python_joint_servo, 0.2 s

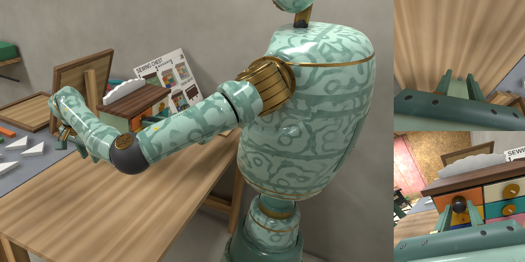R joints 38 -2 -82 89 -20 -96 -67, 475 101 180, 99 7 -11, 8 -100 0, 36. L joints 55 47 -47 77 112 -109 -31, 521 338 144, 2 -26 -97, 100 8 0, 35. Torso joints 415. Base. Camera -162 887 716, 43 -76 -49, -86 -51 5
right.servo_j([0.659, -0.039, -1.428, 1.549, -0.357, -1.675, -1.178])
right.gripper.move(0.036)
left.servo_j([0.968, 0.826, -0.820, 1.337, 1.947, -1.904, -0.549])
left.gripper.move(0.035)
torso.move(0.415)
base.move(0.000, 0.000, 0.000)

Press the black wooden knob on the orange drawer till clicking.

right.servo_j([0.664, -0.039, -1.426, 1.542, -0.354, -1.667, -1.178])
